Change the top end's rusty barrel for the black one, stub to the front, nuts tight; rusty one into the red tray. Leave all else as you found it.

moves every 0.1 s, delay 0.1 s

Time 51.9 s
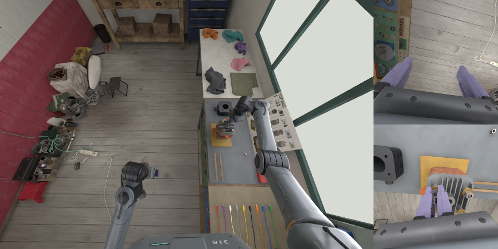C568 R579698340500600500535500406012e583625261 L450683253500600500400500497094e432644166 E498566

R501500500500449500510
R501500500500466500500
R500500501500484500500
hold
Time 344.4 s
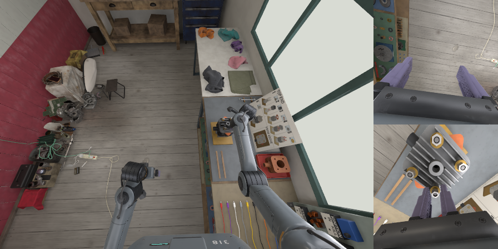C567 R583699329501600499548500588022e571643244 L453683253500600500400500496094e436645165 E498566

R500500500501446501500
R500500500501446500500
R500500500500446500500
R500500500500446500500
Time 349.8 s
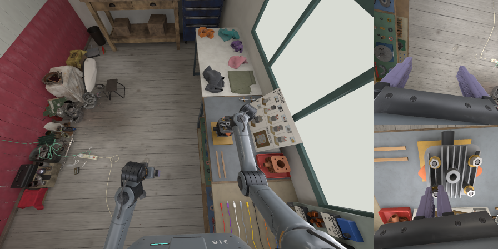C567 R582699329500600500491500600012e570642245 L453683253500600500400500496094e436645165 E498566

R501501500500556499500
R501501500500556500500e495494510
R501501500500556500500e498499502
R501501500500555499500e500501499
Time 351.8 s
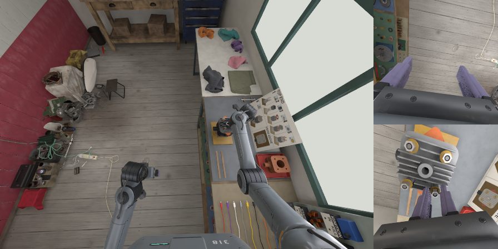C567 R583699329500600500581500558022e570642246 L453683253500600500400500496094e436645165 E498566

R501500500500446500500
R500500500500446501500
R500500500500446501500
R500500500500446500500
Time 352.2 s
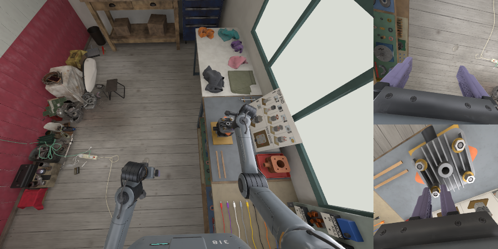C567 R583699329500600499512501599022e571644242 L453683253500600500400500496094e436645165 E498566

R500500500500446500500
R500500500500446501500
R500500501500446501500
R500500500500446500500
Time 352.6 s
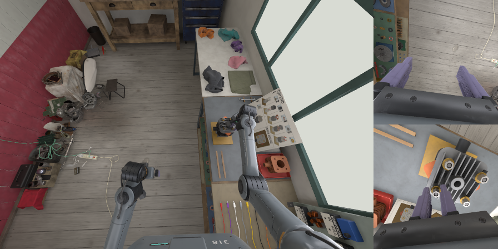C567 R583699329500600500435501576022e571645240 L453683253500600500400500496094e436645165 E498566

R500500500500446500500
R500500500500446501500
R500500500500446501500
R500500500500446500500
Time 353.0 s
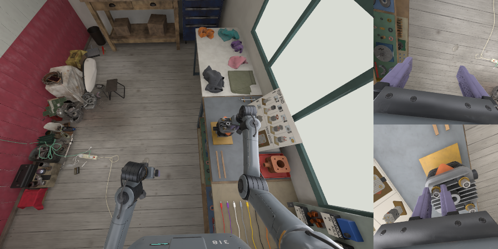C567 R583699329500600500400500503022e571645240 L453683253500600500400500496094e436645165 E498566

R500500500500446500500
R500500500500446500500
R500500500500446500500e505494512
R500500500500446500500
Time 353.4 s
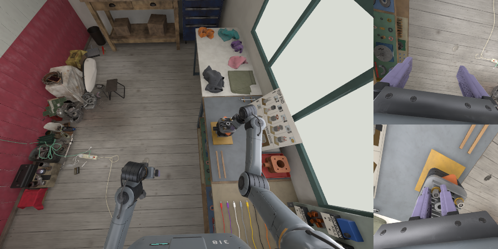C567 R583699329500600500430500428022e572644242 L453683253500600500400500496094e436645165 E498566

R500499501500446500500
R500500500499446500500
R501500500499446500500
R500500500500446501500e506493509
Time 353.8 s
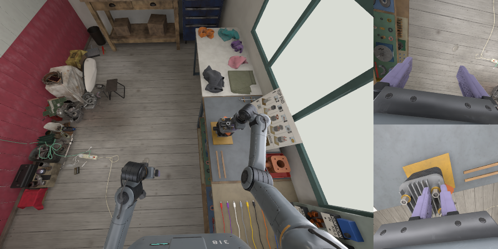C567 R583699329501600500505500400022e575640247 L453683253500600500400500496094e436645165 E498566

R500500500500446501500e502498503
R500500500500446500500e499500500
R500500500500445500500e499500499
R500500500500449500478e500499500
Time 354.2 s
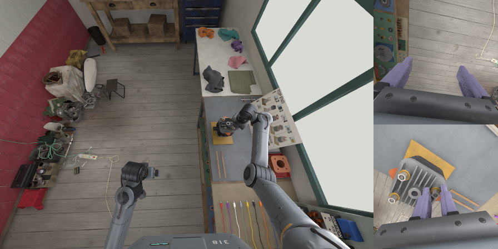C567 R583699329500600500577500437022e577639250 L453683253500600500400500496094e436645165 E498566

R500500500500466500500
R500500500500484500500e500500500
hold
R501500499500499500500
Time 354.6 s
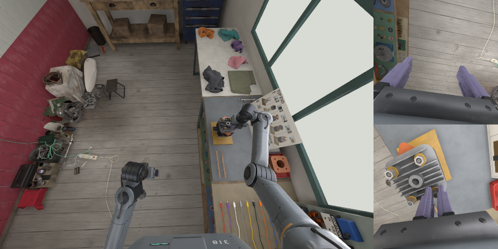C567 R583699329500600500599500485013e577638250 L453683253500600500400500496094e436645165 E498566

hold
hold
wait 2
R501500499500523500500
R501500499499546500500
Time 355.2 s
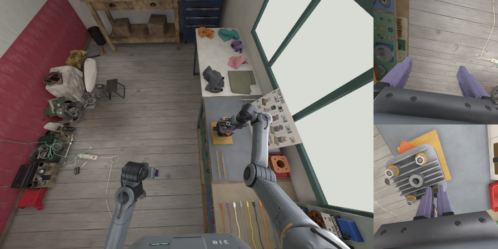C567 R583699329500600500599500486012e577639250 L453683253500600500400500496094e436645165 E498566

R500500499499555500500
R500500499500555500500
R500500499500555500500
R500500500500555500500
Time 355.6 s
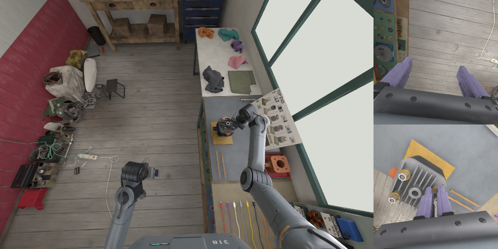C567 R583699329500600500563500423012e573642245 L453683253500600500400500496094e436645165 E498566

R500500500500555500500
R500500500500555500500
R500500500500555500500
R500500500500554500500
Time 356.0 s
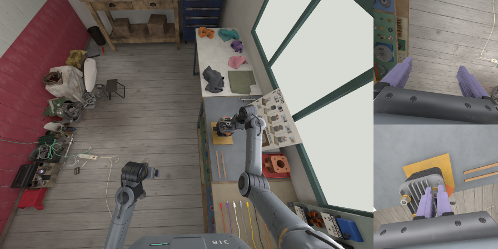C567 R583699329500600500485500401012e572644241 L453683253500600500400500496094e436645165 E498566

R500500500500554500500
R500500501500554500500
R500500501500554500500
R500500501500553500500
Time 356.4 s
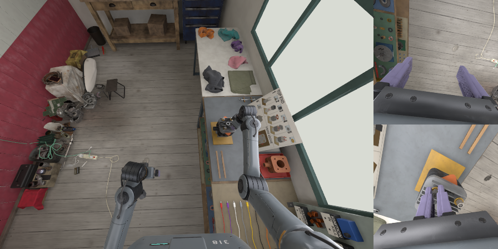C567 R583699329500600500417500444012e571645239 L453683253500600500400500496094e436645165 E498566

R500500501500553500500
R501500501500554500500
R501500501500554500500
R501500501501554500500
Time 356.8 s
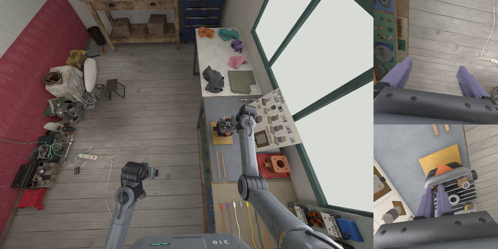C567 R583699329500600500403500523012e571645240 L453683253500600500400500496094e436645165 E498566

R501500501501554500500
R501500501500554500500
R501500501500553500500
R501500501500553499500
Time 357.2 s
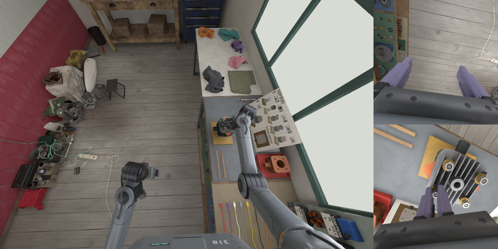C567 R582699329500600500451500587012e571643242 L453683253500600500400500496094e436645165 E498566

R501500500500554499500
R501500500500554500500e496492516
R501500500500554500500
R501500500500554500500e494492512
